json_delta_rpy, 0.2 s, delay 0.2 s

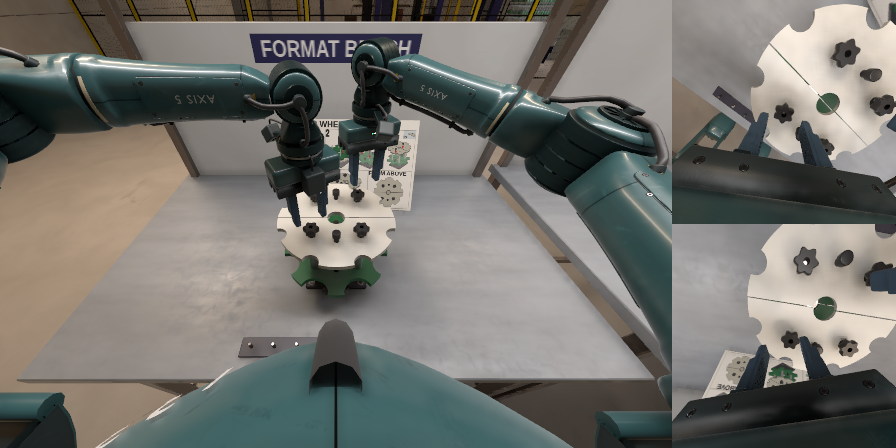R 539 -65 264, -2 -1 -100, -37 93 0, 43. L 429 51 251, 0 -1 -100, 50 -86 1, 43. Base. Head 0 45. Camera 111 0 543, 71 0 -71, 0 -100 0

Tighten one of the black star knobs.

{"right": {"position": {"x": -0.1, "y": 1.5, "z": -1.5}, "rotation": {"roll": 0.0, "pitch": -0.2, "yaw": 1.0}}}
